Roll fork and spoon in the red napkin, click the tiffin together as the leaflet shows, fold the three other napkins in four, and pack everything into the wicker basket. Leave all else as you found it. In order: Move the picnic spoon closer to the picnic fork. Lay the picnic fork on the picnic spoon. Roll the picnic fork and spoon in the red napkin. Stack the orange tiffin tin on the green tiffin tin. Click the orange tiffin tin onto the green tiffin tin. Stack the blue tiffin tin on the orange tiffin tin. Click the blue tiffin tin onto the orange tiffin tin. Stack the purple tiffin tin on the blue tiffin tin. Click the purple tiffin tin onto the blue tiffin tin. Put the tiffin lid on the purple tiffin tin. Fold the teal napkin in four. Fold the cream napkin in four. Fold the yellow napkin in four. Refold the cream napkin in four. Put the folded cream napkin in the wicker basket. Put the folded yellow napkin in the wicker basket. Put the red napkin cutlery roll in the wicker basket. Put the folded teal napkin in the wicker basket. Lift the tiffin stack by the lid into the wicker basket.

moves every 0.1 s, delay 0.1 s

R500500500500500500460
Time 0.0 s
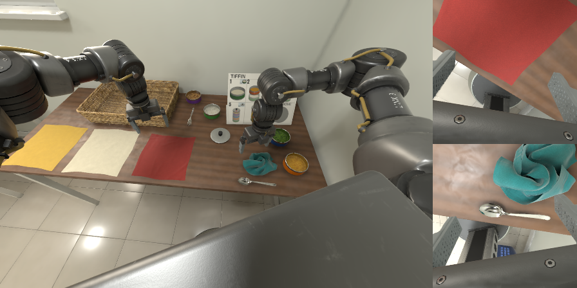C554 R540636342500600500595500532110e598552343 L431623360500600500595500532110e409536305

R501500497500497500460
R502500492500493500460e501492500
R504501488500488500460e501484500
R505502485500484500460e500482500
R505503484500482500460e499486500
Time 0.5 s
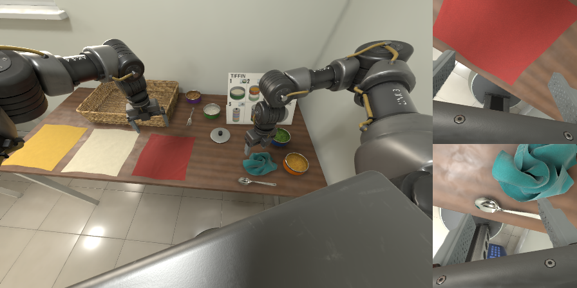C554 R542637338500600500588500547060e598547343 L431623360500600500595500532110e409536305

R505505484500481500470e499493500
R505507485500481500500
R505509486500482500500
R505510487500482500500
R504511487500482500500
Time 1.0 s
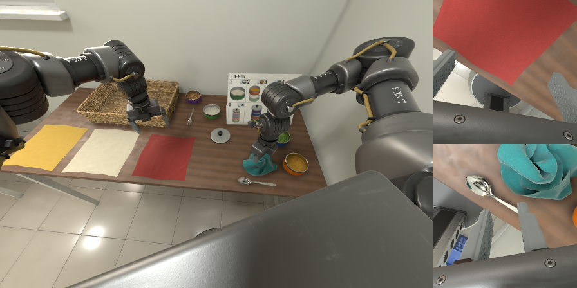C554 R544640331500600500569500572030e598547343 L431623360500600500595500532110e409536305

R504513488500481500500
R503514489500481500500
R503516490499482500500
R503517490500482500500
R504518492500482500500
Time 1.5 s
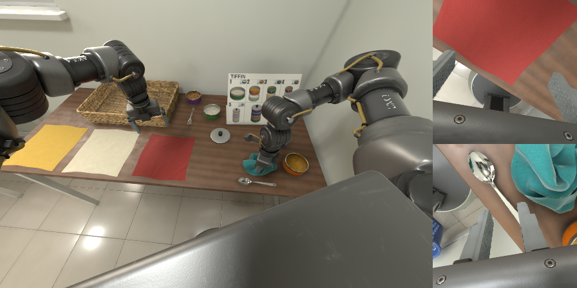C554 R546648325500600500540500592030e598554343 L431623360500600500595500532110e409536305

R503519492500482500500
R502523493500483500500e497517499
R502527493500485500500e499523497
R502536494500490500500
R502544496500496500500
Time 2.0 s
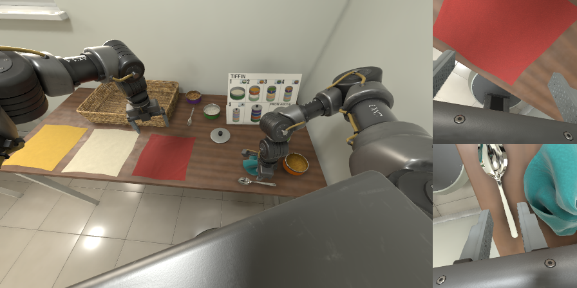C554 R548661321500600500510500599030e598564342 L431623360500600500595500532110e410536305

R502543498
R501534499
R500520500
R500507500
hold
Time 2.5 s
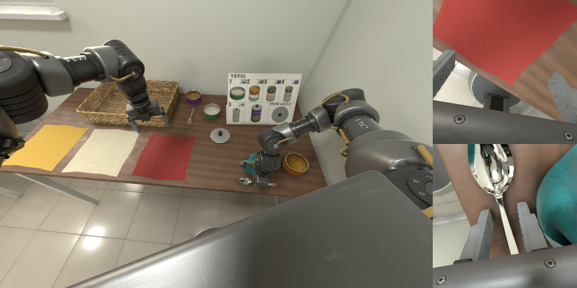C554 R548678320500600500509500600030e598578339 L431623360500600500595500532110e409536305

hold
R500500500500500500495
hold
hold
R500499500500500500495
hold
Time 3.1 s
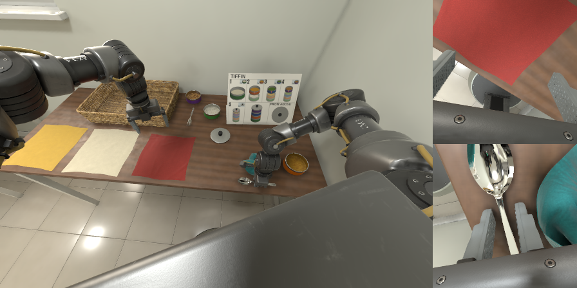C554 R548679320500600500509500600025e598578338 L431623360500600500595500532110e409536305

R500500500500500500495
hold
R500500499500500500495
hold
R500500500500500500497
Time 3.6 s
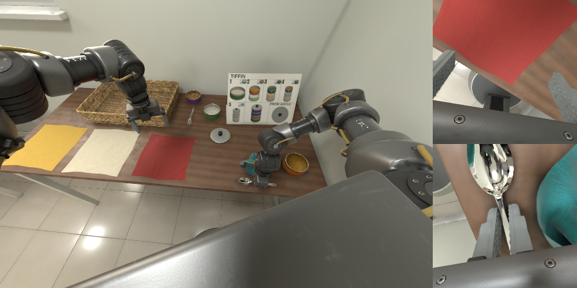C554 R548678320500600500509500600011e598578338 L431623360500600500595500532110e409536305

hold
R500500500500500500497
hold
hold
R500500500500500500504
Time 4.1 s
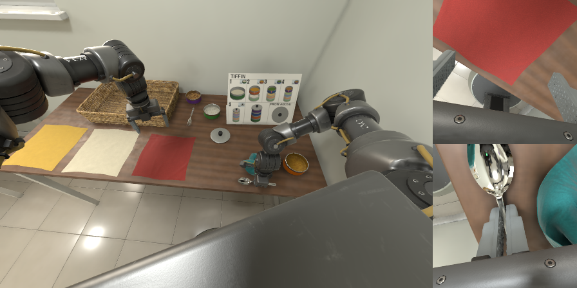C554 R548678320500600500509500600006e598578338 L431623360500600500595500532110e409536305

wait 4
R499489500
R499476500
R499465500
R497459500e498471509
R491458503e489467512
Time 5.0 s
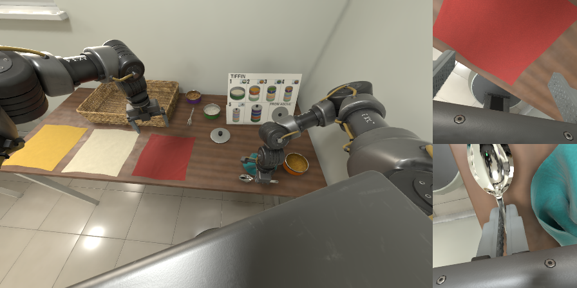C554 R548667320500600500509500600006e599573340 L431623360500600500595500532110e409536305

R485462506
R483470507
R486480506500500500500
R492490503
R497497501
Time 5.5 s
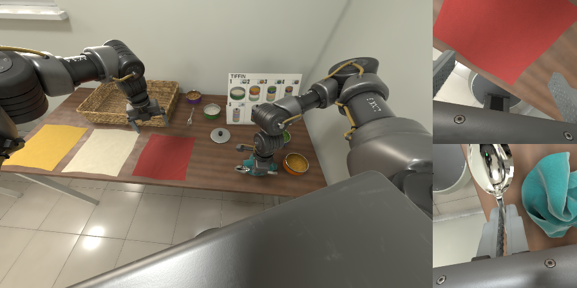C554 R541651323500600500509500600006e593559345 L431623360500600500595500532110e410536305

hold
hold
hold
B500500506
B500500517
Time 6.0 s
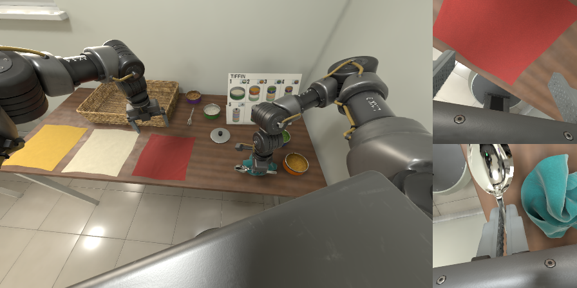C554 R541651323500600500509500600006e592558345 L431623360500600500595500532110e409536305

B500500531
L497500499 B500500542
R497499500 B500500552
B500500560
L499500499 B500500567
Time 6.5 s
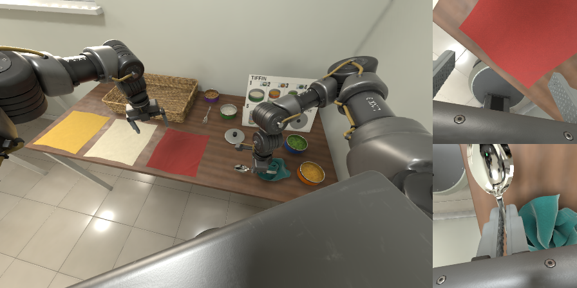C554 R540651323500600500509500600006e594558343 L431623360500600500595500532110e411536307

B500500572
B500500575
L499499499 B500500577
B500500576
B500500573
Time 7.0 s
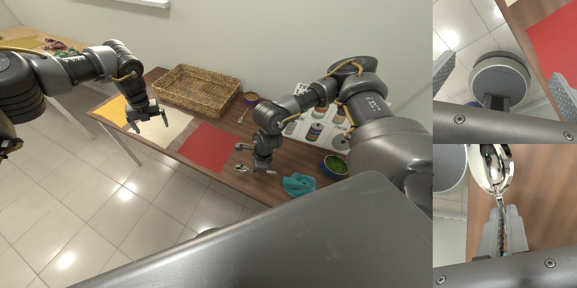C554 R540651323500600500509500600006e595558343 L430623360500600500595500532110e411536308

B500500567
B500500561
L502500500 B500500552
B500500541
B500500530
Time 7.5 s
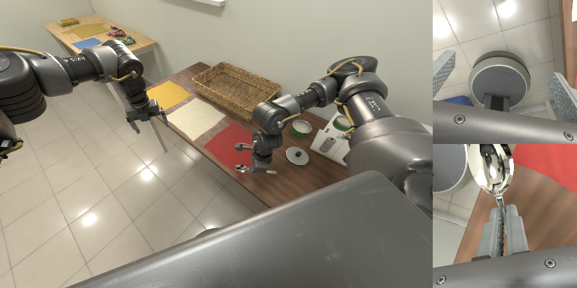C554 R540651323500600500509500600006e593558344 L431623360500600500595500532110e410536306

L502499500 B500500519
R502500499
L502499500 B506500500
B515500499
B525500499
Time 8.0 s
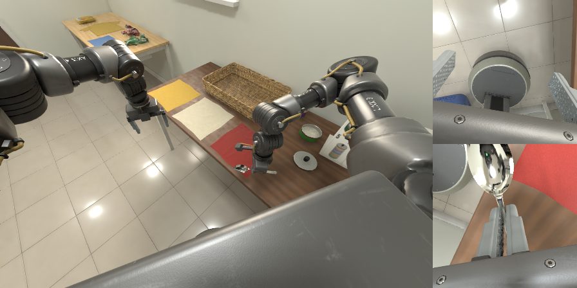C554 R540651324500600500509500600006e591559346 L431622361500600500595500532110e409536305

B534500499
B543500498
L499502502 B550500498
B555500498
B560500498
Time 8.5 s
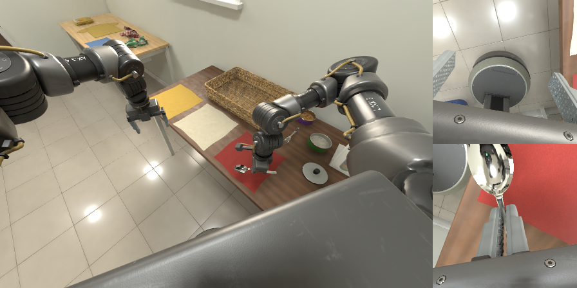C554 R541651323500600500509500600006e592558343 L431623360500600500595500532110e410536302

B564500498
B566500498
B566500498
B564500498
B561500498
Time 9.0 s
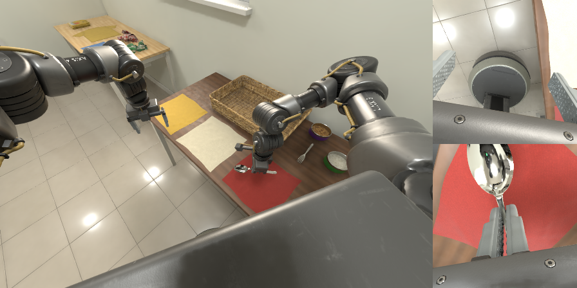C554 R541651323500600500509500600006e593558342 L431623360500600500595500532110e411536301

B558500498
B552500499
B545500499
B537500499
B529500499
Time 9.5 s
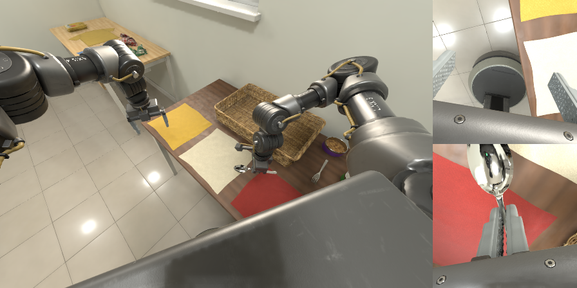C554 R541651323500600500509500600006e592558342 L431623360500600500595500532110e410536302

B519500500
B509500500
B502500497
B499500491
B499500481
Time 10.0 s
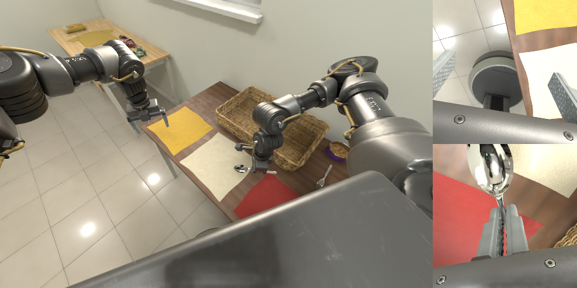C554 R541651323500600500509500600006e591558346 L431623360500600500595500532110e409536305

B500500472
R502501501 L502500502 B501500463
B500500456
B500500449
L501499499 B500500442
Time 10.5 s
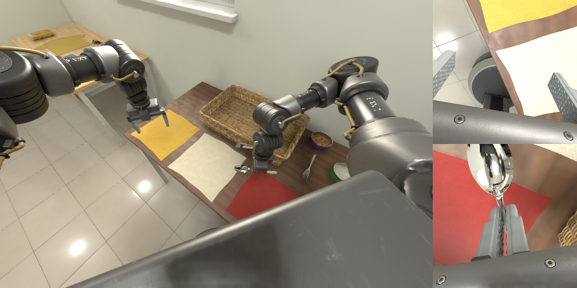C554 R541651323500600500509500600006e589558346 L431623360500600500595500532110e408536303

B500500436
L501500500 B500500430
R501500500 B500500426
B500500424
B500500421
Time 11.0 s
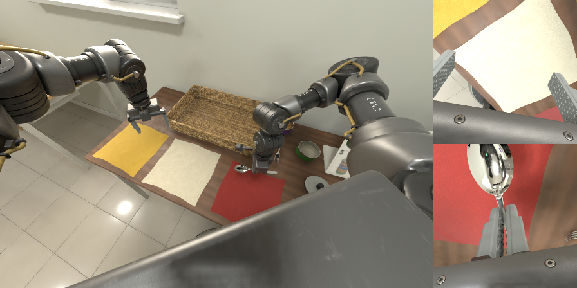C554 R541651323500600500509500600006e588558347 L432623360500600500595500532110e408536302

B500500418
R500499499 L501500499 B500500418
L501500500 B500500419
B500500421
B500500423
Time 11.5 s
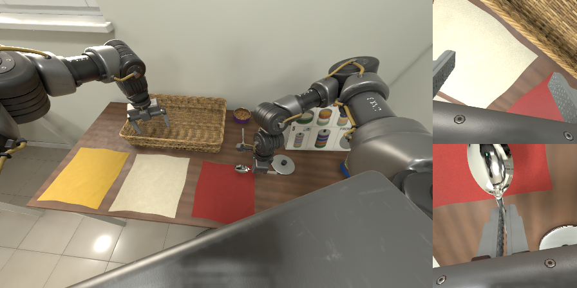C554 R541651323500600500509500600006e588558348 L432623360500600500595500532110e407536302

B500500426
B500500431
B500500437
L499500499 B500500443
L498500499 B500500450
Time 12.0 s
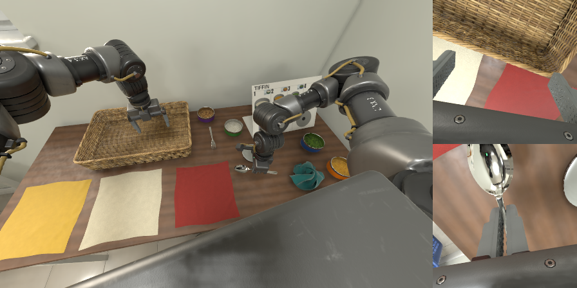C554 R541651323500600500509500600006e589558347 L432623360500600500595500532110e408536303

B500500457
B500500466
R499500500 L499500499 B500500474
R498500500 B500500483
L498500499 B500500491
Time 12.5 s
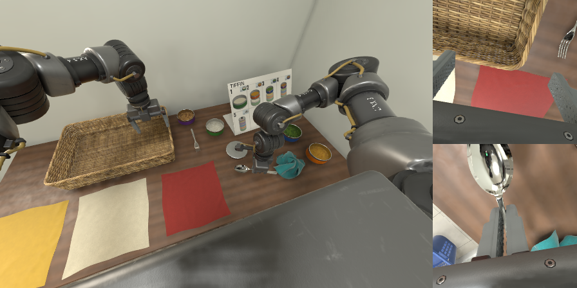C554 R541651323500600500509500600006e591559346 L431623360500600500595500532110e409536305

R498499500
R499499500
hold
hold
R488500499500497500500e481492507 L496501496500500500460
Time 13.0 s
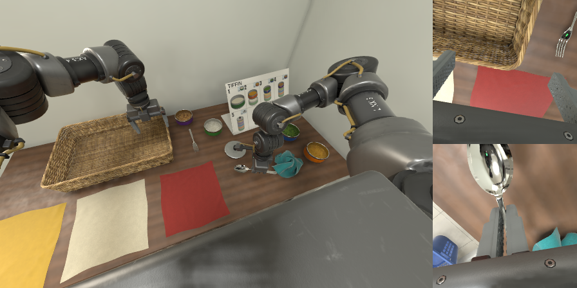C554 R541651323500600500509500600006e592558345 L431623360500600500595500532110e409536305

R474501498500494500500e463490512 L490502492500501500460
R460501498500491500500 L484503488500501500460
R452503497500489500500 L480503485500501500460
R450505497500488500500 L480503484500501500460
R451507496500488500500 L482503484500501500469
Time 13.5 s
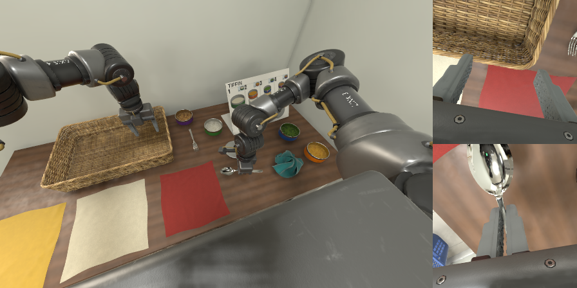C554 R523652322500600500494500600006e573557350 L424624355500600500595500530066e402535302

R452508496500488501500 L483504485
R452509496500488501500e450506496 L482504485500501500500
R452510496500488500500 L481504484
R451510496501489500500 L481503484500501500500
R452511496501492501500 L482503484499502500500
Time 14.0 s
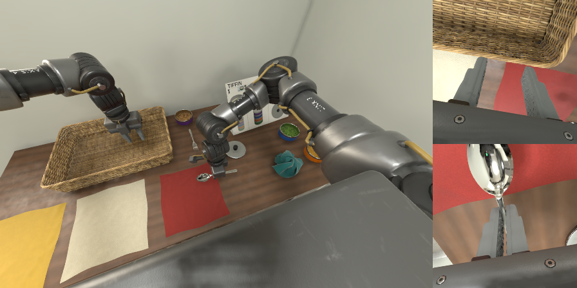C554 R496657320501600499472501596006e545561350 L414627346500600500596500529042e388536296

R453512496 L482503485e483497488
R454513496 L482503485500501500500
R455516496 L482503485
R461524495 L482504485500501500500
R469530496 L482504485
